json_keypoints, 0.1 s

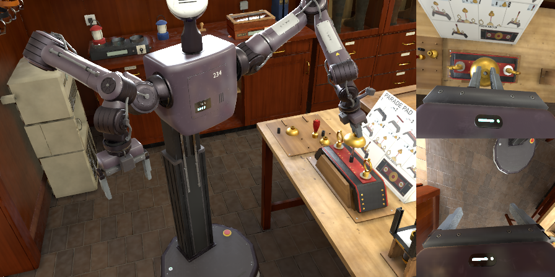R 284 -395 407, 0 0 -100, 0 100 0, 110. L 414 473 253, 14 34 -93, 92 -39 0, 20. Base. Camera 1049 -622 1061, -69 45 -57, 59 81 -7
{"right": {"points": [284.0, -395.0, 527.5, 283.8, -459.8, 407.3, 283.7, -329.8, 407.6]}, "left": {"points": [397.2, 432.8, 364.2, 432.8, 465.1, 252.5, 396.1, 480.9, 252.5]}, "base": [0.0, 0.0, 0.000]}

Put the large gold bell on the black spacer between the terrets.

{"right": {"points": [284.3, -394.4, 527.6, 284.2, -459.2, 407.5, 284.1, -329.2, 407.7]}, "left": {"points": [395.8, 429.3, 359.2, 423.8, 469.0, 248.9, 405.4, 476.9, 248.9]}, "base": [0.0, 0.1, 0.000]}
